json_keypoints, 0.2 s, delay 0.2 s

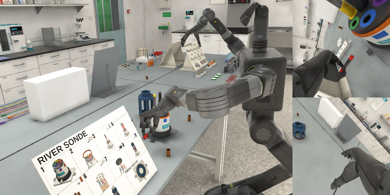R 382 -440 387, 0 0 -100, 100 0 0, 96, tips 15 -12 123, 21 106 124, 4 106 125, -13 107 122, -28 104 102. L 491 303 90, 13 45 -89, -98 22 -3, 4, tips 15 -32 124, 16 -59 126, 6 -44 67, -10 -42 60, -22 -40 54. Base. Camera 199 1235 626, 28 -90 -34, -96 -28 -3
{"right": {"points": [381.9, -440.0, 507.2, 323.9, -439.7, 387.1, 439.9, -439.5, 387.2], "thumb": [15.0, -12.0, 123.1], "index": [21.1, 105.7, 124.2], "middle": [4.0, 106.2, 125.3], "ring": [-12.5, 106.7, 121.6], "little": [-28.1, 104.4, 102.2]}, "left": {"points": [475.9, 249.7, 196.1, 479.2, 306.0, 89.5, 502.9, 300.7, 90.2], "thumb": [15.3, -32.4, 124.4], "index": [15.7, -59.5, 125.7], "middle": [6.0, -44.0, 67.3], "ring": [-9.7, -41.9, 59.5], "little": [-21.7, -40.0, 54.2]}, "base": [0.0, 0.0, 0.000]}

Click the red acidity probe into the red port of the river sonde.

{"right": {"points": [382.2, -439.7, 506.1, 324.0, -439.6, 386.2, 440.0, -439.4, 386.0]}, "left": {"points": [497.5, 267.7, 208.3, 504.7, 297.7, 91.9, 524.5, 297.0, 94.6], "thumb": [15.3, -37.6, 123.4], "index": [16.1, -54.3, 124.5], "middle": [5.8, -44.0, 66.8], "little": [-21.5, -39.9, 54.3]}, "base": [0.0, -0.2, 0.000]}
